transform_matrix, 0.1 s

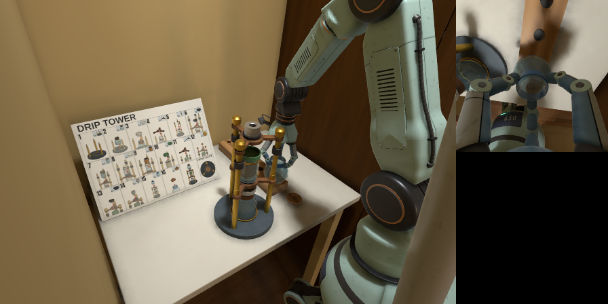R 309 -166 126, 0 0 -100, -63 -78 0, 47, tips 0 -31 146, 28 17 146, -27 15 146. Base. Camera 15 539 659, 48 -67 -56, -80 -60 4
matrix: 0.778 -0.628 0.004 0.309 -0.628 -0.778 0.002 -0.166 0.002 -0.004 -1.000 0.126; gripper: 0.047; thumb: 0.000 -0.031 0.146; index: 0.028 0.017 0.146; middle: -0.027 0.015 0.146
base: 0.000 0.000 0.000

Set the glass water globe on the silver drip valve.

matrix: 0.778 -0.628 0.004 0.309 -0.628 -0.778 0.002 -0.166 0.002 -0.004 -1.000 0.141; gripper: 0.033; thumb: 0.000 -0.012 0.139; index: 0.004 0.003 0.136; middle: -0.004 0.002 0.135
